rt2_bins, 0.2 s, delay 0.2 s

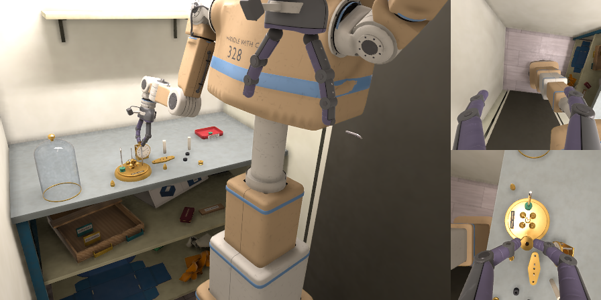R 135 -575 933, 26 0 -96, -2 -100 -1, 17, tips 0 -15 145, 0 18 146. L 332 308 1368, 0 0 -100, 0 -100 0, 126, tips 0 75 146, 0 -74 147. Base. Camera 701 608 1507, -59 -68 -43, -77 64 4

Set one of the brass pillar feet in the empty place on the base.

0 128 128 107 128 128 128 250 128 128 128 128 128 128 128 128 128 128 128 128 0 128 128 128 128 128 128 128 128 128
